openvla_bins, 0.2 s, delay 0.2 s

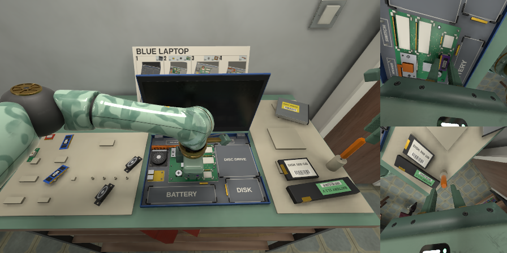R 468 18 428, 1 68 73, 54 -62 57, 34. L 7 138 513, 0 68 73, 2 73 -68, 21. Base. Head -1 47. Camera 508, 0 -68 -74

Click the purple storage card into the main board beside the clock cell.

128 128 128 128 128 128 79 128 129 128 128 128 128 0 128 128 128 128 128
